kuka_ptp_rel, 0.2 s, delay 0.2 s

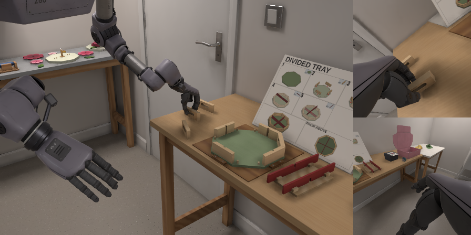R joints -18 11 130 31 -69 18, 379 -203 180, 0 50 -86, 100 0 0, 96, tips 15 -12 123, 26 105 124, 5 106 125, -16 106 122, -40 102 103. L joints -39 22 105 -22 -63 96, 201 474 28, 0 0 -100, -31 -95 0, 18, tips 15 -29 125, 22 -63 125, 5 -62 126, -11 -40 66, -27 -38 59. Torso joints 586. Base. Camera 879 -606 610, -51 74 -43, 82 57 -1

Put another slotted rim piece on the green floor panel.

L: PTP_REL {A1 0.05, A2 -0.08, A3 -0.10, A4 -0.07, A5 0.06, A6 -0.01}
L: GRIP(0.0)
L: SET_thumb({thumb_x 0.0, thumb_y 0.0, thumb_z -0.4})
L: SET_index({index_x -0.7, index_y 1.6, index_z 0.0})
L: SET_middle({middle_x 0.0, middle_y 0.8, middle_z 0.2})
